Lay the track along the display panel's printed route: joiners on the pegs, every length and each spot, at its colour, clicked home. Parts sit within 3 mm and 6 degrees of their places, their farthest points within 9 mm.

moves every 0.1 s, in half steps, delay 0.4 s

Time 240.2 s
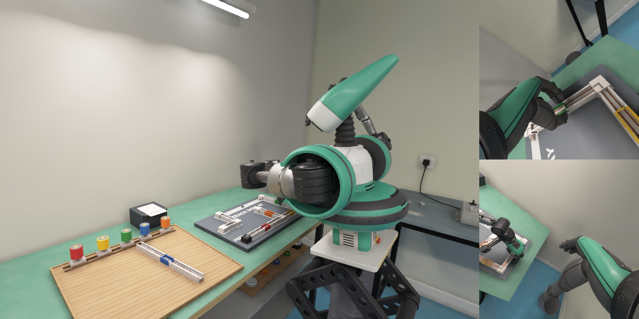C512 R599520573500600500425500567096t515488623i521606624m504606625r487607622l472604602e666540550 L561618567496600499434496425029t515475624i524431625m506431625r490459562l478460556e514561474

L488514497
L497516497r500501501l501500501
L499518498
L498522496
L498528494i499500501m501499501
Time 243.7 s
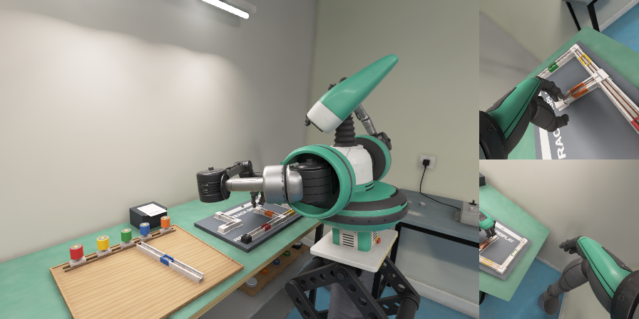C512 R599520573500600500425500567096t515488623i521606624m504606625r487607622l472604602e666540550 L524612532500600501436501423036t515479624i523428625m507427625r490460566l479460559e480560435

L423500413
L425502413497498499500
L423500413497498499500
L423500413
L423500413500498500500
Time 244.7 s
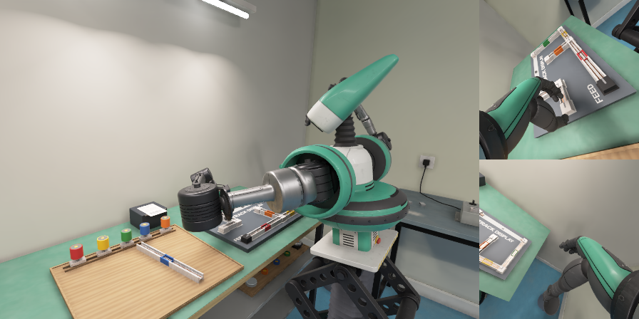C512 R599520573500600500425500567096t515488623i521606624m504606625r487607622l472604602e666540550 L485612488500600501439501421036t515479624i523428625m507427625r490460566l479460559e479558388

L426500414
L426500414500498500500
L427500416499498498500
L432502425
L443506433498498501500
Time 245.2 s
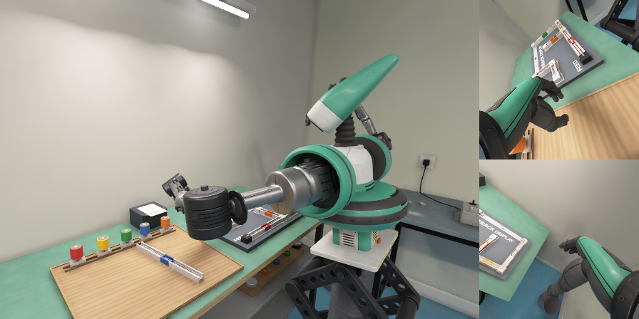C512 R599520573500600500425500567096t515488623i521606624m504606625r487607622l472604602e666540550 L466612466500600501440501420036t515479624i523428625m507427625r490460566l479460559e484554374

L456512449
L469514463
L482514479
L492510491
L497506499
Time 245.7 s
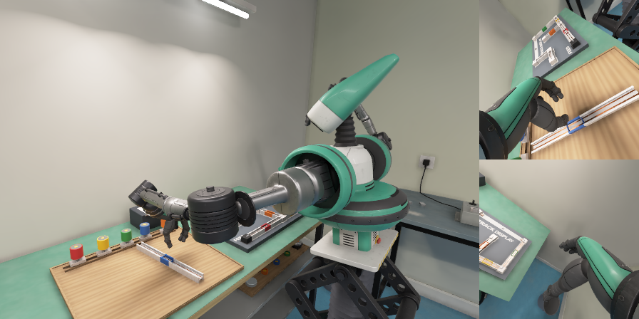C512 R599520573500600500425500567096t515488623i521606624m504606625r487607622l472604602e666540550 L448613446500600501442501419036t515479624i523428625m507427625r490460566l479460559e487553369

L500502500
hold
hold
L500504500
L501508502500498500500
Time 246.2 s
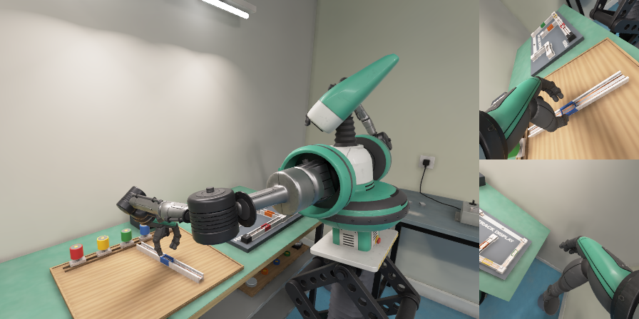C512 R599520573500600500425500567096t515488623i521606624m504606625r487607622l472604602e666540550 L443616441500600501442500418036t515479624i523428625m507427625r490460566l479460559e487553369

L501518502
L499524503
L500530500
L500528500
L499522498
L500514500
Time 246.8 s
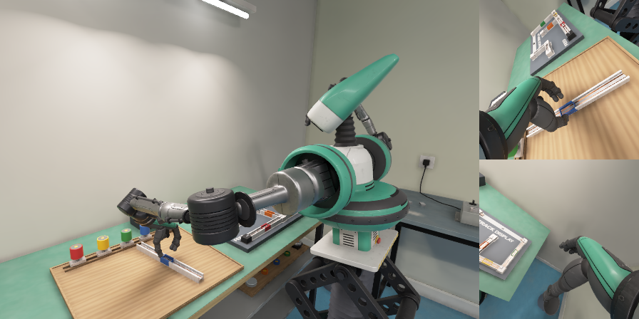C512 R599520573500600500425500567096t515488623i521606624m504606625r487607622l472604602e666540550 L444618441500600501443500418036t515479624i523428625m507427625r490460566l479460559e487553369

hold
hold
L500500500
Lt500495501i501504501m500506500
Lt500489501i501509501m500512500
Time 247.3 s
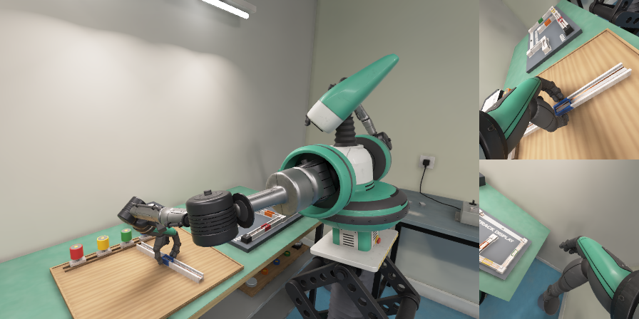C512 R599520573500600500425500567096t515488623i521606624m504606625r487607622l472604602e666540550 L443624441500600501443500418036t515479624i523428625m507427625r490460566l479460559e487555370

Lt500489500i500511500
Lt501490498i499505499m499505499r500500499
Lt502480493i498508497m499509496r500500497l500500498
Lt503472489i498511496m499512494
Lt503472489i498514495m499514493r500500497l500500497
Lt503471487i498515494m499516492r500500497
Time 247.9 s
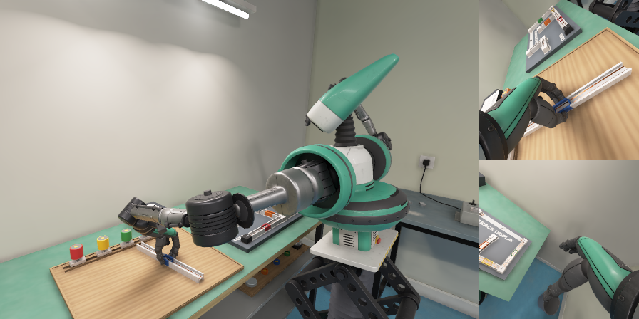C512 R599520573500600500425500567096t515488623i521606624m504606625r487607622l472604602e666540550 L443624442500600501443500418021t515472625i524435626m507436626r490460566l479460559e487555370

Lr500500497l501499498
Lt503471488i499515495m500515493r500500497l501499498
Lt503470487r500500497l500499498
hold
Lt503471487r500499498l500500498
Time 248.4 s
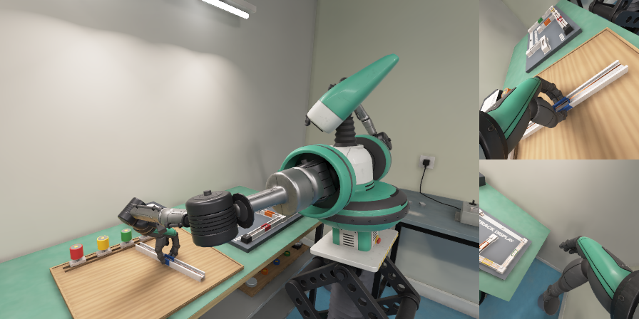C512 R599520573500600500425500567096t515488623i521606624m504606625r487607622l472604602e666540550 L443624441500600501443500418018t515469624i523436625m506436625r490460562l479460556e487555370

Lt502472488i497513495r500499498l500499498
L500496500t502473490m498514494
hold
Lt502474490i499513496r499499499l500500499
hold
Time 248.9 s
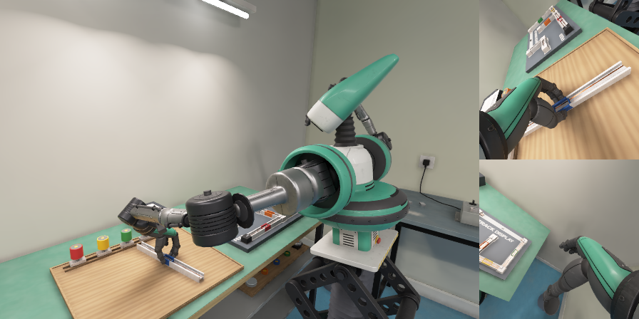C512 R599520573500600500425500567096t515488623i521606624m504606625r487607622l472604602e666540550 L443624442500600501443500418018t515469624i524436625m507436625r490460558l479459553e487555370

hold
L502496499r500498499
L502490499
L500480500
L500470500i498512496
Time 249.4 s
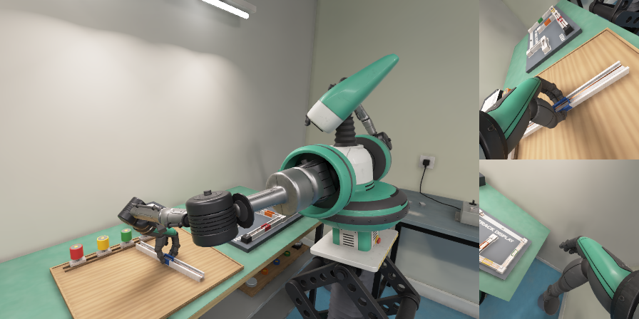C512 R599520573500600500425500567096t515488623i521606624m504606625r487607622l472604602e666540550 L443624442500600501443500418018t515469624i524436625m505436625r490458556l478458551e487555370

L500458500t502475490
L500450500m500513494
L503442507500498500500
L509440516500494500500
L516444532500488500500
